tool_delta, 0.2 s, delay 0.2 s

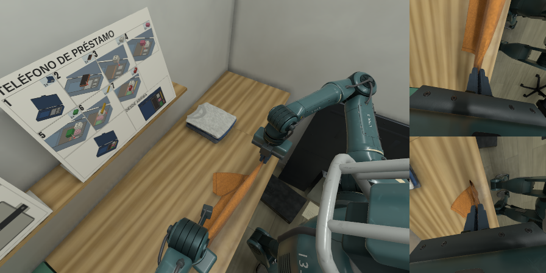R 213 623 390, 0 100 0, 79 0 -61, 4. L -28 623 86, 0 100 0, 79 0 -61, 4. Base. Camera 825, 0 79 62, 100 0 0

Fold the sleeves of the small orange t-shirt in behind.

R500516515500500500499 L499517516500500500499
